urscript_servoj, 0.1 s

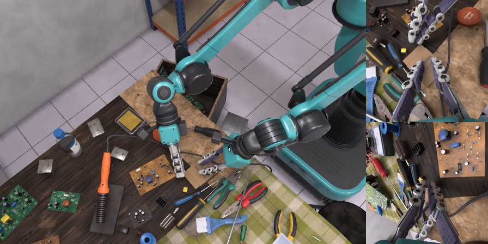R joints 15 74 123 39 80 21, 803 -221 51, 32 55 -77, -52 -57 -63, 7. L joints -24 64 139 13 51 -21, 739 -178 42, 50 -41 -76, -64 -77 -1, 20. Torso joints 134. Camera 966 78 987, -26 -39 -88, -73 67 -8
servoj([0.2605, 1.2909, 2.1540, 0.6783, 1.4020, 0.3707]) # right
rq_move(240) # right
servoj([-0.4112, 1.1161, 2.4331, 0.2229, 0.8944, -0.3667]) # left
rq_move(211) # left
set_torso([0.134])

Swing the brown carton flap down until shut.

servoj([0.2636, 1.3268, 2.1654, 0.6878, 1.4111, 0.3637]) # right
rq_move(237) # right
servoj([-0.4123, 1.1312, 2.4300, 0.2315, 0.9030, -0.3683]) # left
rq_move(212) # left
